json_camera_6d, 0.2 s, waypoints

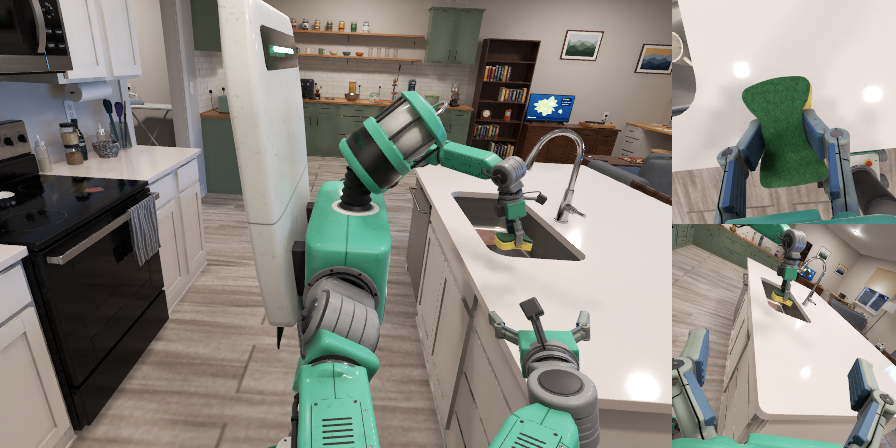R 340 157 658, 32 -29 90, 93 -8 -36, 116. L 546 44 1182, 27 89 38, 0 39 -92, 33. Base. Camera 624, 4 -92 -39
{"right": {"position": [0.340, 0.157, 0.658], "rotation": [-0.180, -0.953, -0.244, 0.930, -0.084, -0.358], "gripper": 0.116}, "left": {"position": [0.546, 0.044, 1.182], "rotation": [0.963, -0.250, -0.103, 0.003, 0.390, -0.921], "gripper": 0.033}, "base": [0.000, 0.000, 0.000]}

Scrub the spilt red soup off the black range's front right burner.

{"right": {"position": [0.340, 0.156, 0.659], "rotation": [-0.180, -0.953, -0.243, 0.930, -0.085, -0.358], "gripper": 0.116}, "left": {"position": [0.542, 0.024, 1.214], "rotation": [0.962, -0.233, -0.141, -0.041, 0.389, -0.921], "gripper": 0.041}, "base": [0.000, 0.000, 0.000]}
